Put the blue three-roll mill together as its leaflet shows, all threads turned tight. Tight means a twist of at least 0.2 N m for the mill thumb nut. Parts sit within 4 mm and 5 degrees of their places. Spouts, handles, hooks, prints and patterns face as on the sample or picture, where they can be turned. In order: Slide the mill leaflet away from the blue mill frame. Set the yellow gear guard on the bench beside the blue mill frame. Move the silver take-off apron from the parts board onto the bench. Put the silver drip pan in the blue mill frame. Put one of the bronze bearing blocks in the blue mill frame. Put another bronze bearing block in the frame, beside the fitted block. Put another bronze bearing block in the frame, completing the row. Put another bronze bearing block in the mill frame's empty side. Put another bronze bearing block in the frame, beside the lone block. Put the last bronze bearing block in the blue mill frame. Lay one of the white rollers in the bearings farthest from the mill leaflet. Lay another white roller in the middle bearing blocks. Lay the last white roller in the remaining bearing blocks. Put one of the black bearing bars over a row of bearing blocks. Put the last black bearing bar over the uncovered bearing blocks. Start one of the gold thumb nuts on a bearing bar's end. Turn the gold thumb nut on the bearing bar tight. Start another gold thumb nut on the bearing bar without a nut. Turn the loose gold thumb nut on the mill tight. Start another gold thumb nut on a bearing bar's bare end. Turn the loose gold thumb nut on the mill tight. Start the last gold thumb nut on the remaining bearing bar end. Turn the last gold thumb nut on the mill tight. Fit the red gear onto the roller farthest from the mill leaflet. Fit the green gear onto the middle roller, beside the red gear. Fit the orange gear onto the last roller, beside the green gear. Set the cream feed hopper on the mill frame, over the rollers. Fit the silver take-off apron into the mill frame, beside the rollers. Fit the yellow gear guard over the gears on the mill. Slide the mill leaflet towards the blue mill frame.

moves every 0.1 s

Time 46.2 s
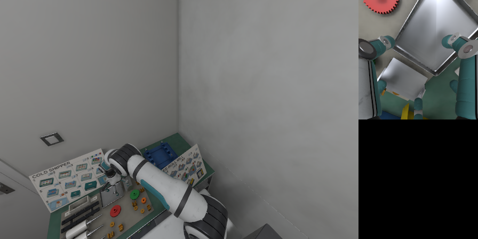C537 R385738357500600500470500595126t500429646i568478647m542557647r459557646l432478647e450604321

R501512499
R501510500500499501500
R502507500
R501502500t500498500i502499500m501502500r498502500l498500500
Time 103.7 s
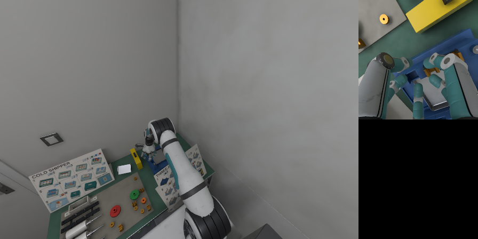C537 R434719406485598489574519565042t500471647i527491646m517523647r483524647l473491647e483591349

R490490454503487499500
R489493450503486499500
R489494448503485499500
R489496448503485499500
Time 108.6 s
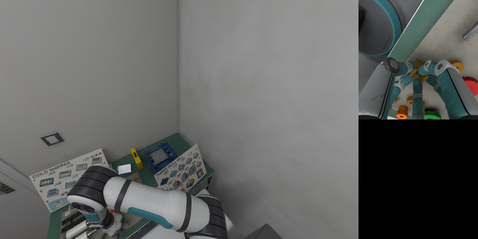C537 R411747298510599507470496595023t500479648i513496644m512517648r489513646l484495646e444590289

R502496500r506495497
R501492500
R501487500
R501484500r506495496l507500496
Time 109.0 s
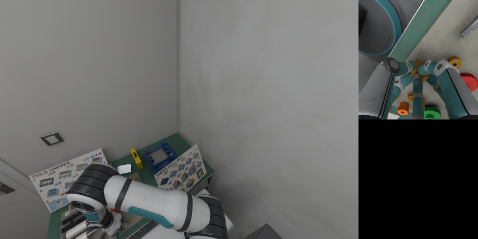C537 R411743298510599507470496595023t500479648i513496644m512517648r490513647l484495646e445588289

R501483500
R501485500
R501490500
R501494500
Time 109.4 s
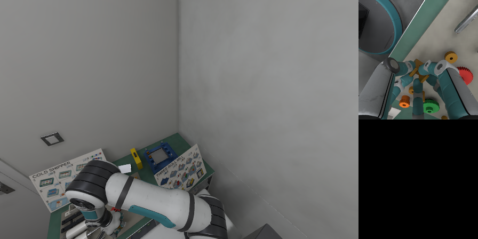C537 R411738298510599507470496595023t500479648i513496644m512517648r490513646l484495645e447583289

hold
Rm491488493r505496497l506499498
R501499499
R501498500
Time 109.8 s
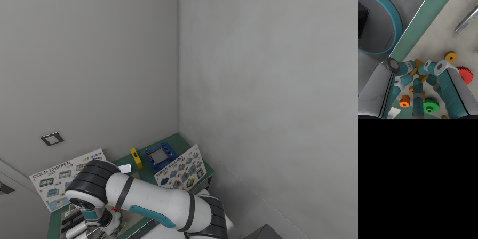C537 R411738298510599507470496595023t500479648i513496644m512517648r490513646l484494646e447583289

R503494505
R505488511
R508479521
R511471530
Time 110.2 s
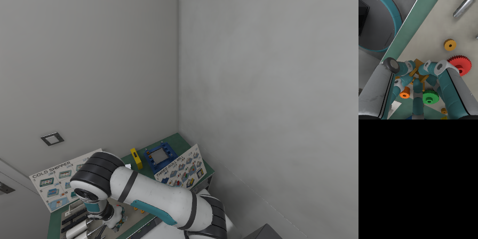C537 R413731305509599507470496595023t500479648i513496644m512517648r490513646l484494646e450579292

R513465535499500501500
R513464538
R514467540500500501500
R515472542500501501500
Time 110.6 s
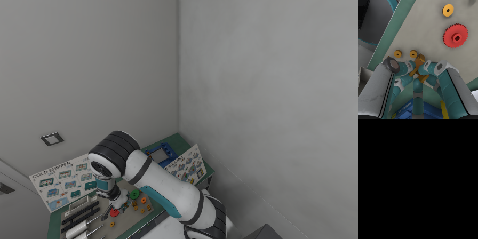C537 R418717322508600505470497595023t500479648i513496644m512517648r490513646l484494646e460567301

R515481546t501511495i498501499m490488493r505497498
R516490549499500501500
R518495550
R518497551
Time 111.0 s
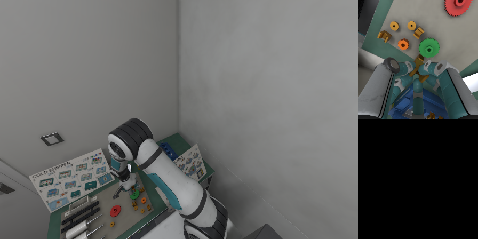C537 R425713344506600504471498596023t500479648i513496644m512517648r490513647l484494646e468565312

R518499551500500501500
R518499551
R518498552500500501500
R518499552500501501500
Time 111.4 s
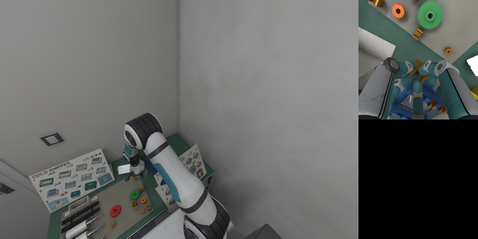C537 R432713368505600503471499596023t500479648i513496644m512517648r490513647l484494646e473568324

R518501552
R518502551500500501500
R517503551
R517505550500500501500
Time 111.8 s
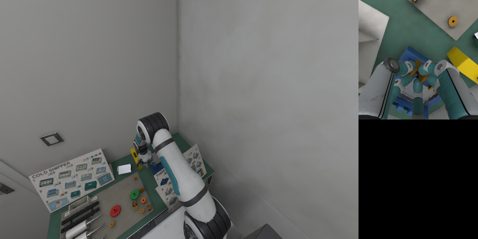C537 R439715391504600502471499596023t500479648i513496644m512517648r490513647l484494646e478574336

R515508543
R513509535500500501500
R509508521
R505506510t501511495i498500499m490487492r506497497l506499497
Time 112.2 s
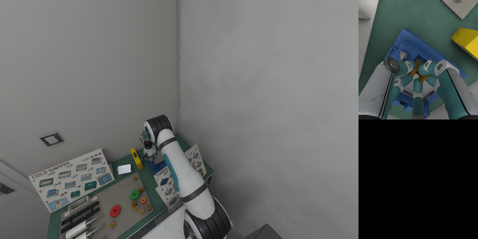C537 R443719404503600501471500596023t500479648i513496644m512517648r490513647l484494646e481583344

R501503502
hold
hold
R501498500
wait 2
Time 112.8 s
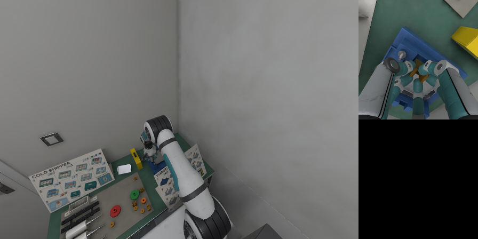C537 R443720404503600501471499596023t500479648i513496644m512517648r490513647l484494646e481584344

R501500500
R501501500501500501500
R501504500501499501500
R502506499
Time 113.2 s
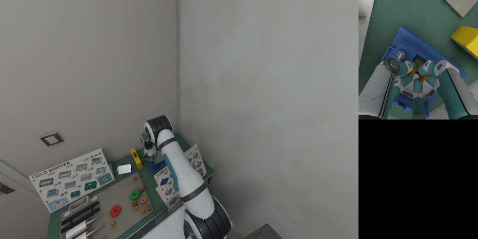C537 R443721405502600502471498596023t500479648i513496644m512517648r490513647l484494646e481584345

R502508499500499501500
R501509500
R501508500
R501506499
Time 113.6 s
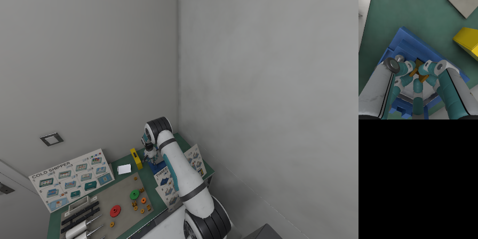C537 R443726405501600502470498595023t500479648i513496644m512517648r490513647l484494646e481587346

R501503499i498499499m490487491r506498497l505498498
R501501499
hold
hold
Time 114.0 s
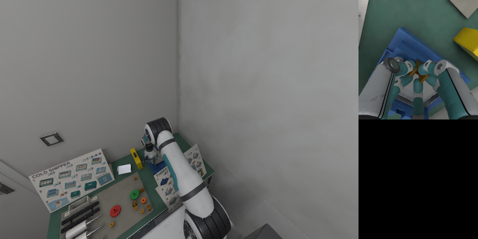C537 R443727404501600502470498595023t500479648i513495644m512517648r490513646l484494646e480588346

R502499500t500509496i499500500m492490494r504499499l504499499
Rt500503499m497497499r501500500l501500500
R501499500t500499500i501500500m500501500r500501500l499500500
hold
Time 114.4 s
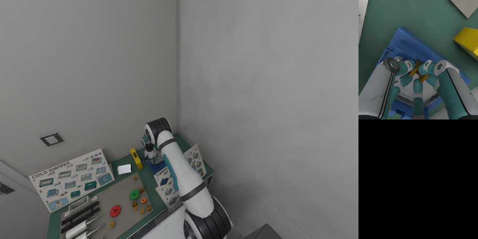C537 R443727405501600502470498595026t500477648i514495645m513518649r489514647l483494647e480588346

Rt500499499m500500499r500501499
Ri501499500m501500500r499501500l499499500
Rt500497500i503499500m502502500r498503500l497498500
Rt500494499i508497501m504505499r495506500l493498500
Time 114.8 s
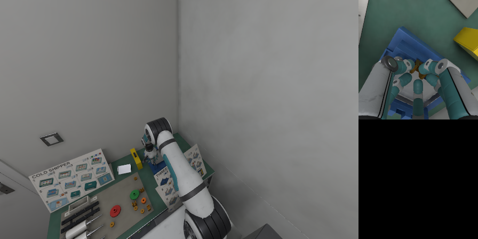C537 R443727405501600502470498595029t500475648i516494644m514519648r488516646l481493646e480588346

Rt500495499i509497501r495507500l493498500
Ri508498502m502503499l494499500
Ri506499501
Rt500501500i503499501
